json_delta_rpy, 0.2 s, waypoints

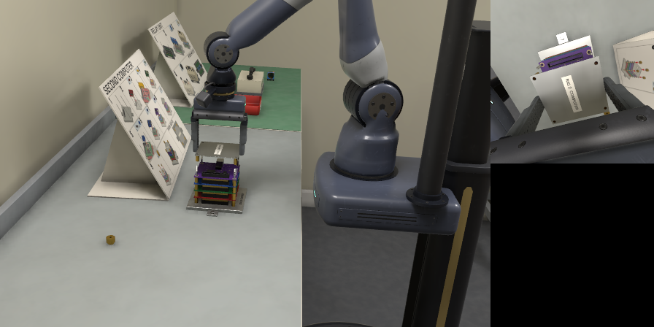R 404 88 130, 0 0 -100, 100 0 0, 95. Base. Camera 263 1322 605, 6 -92 -38, -100 -8 4

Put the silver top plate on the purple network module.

{"arm": {"position": {"x": 1.3, "y": 8.1, "z": -6.0}, "rotation": {"roll": 0.2, "pitch": -0.1, "yaw": 0.2}, "grip": 0.80}, "base": {"forward": 0.2, "left": -0.8, "turn_left": 0.0}}
